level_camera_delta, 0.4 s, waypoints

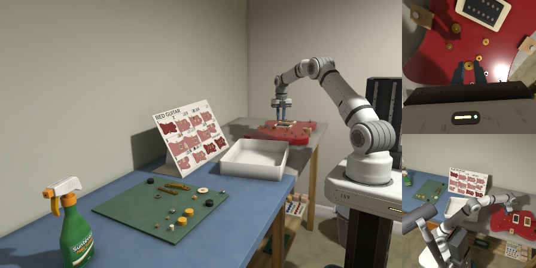R 465 377 1629, 0 100 0, 100 0 -6, 20. Base. Camera 501, -1 26 96, 100 5 0

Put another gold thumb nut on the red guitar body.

R499500500500500500494 B470500499
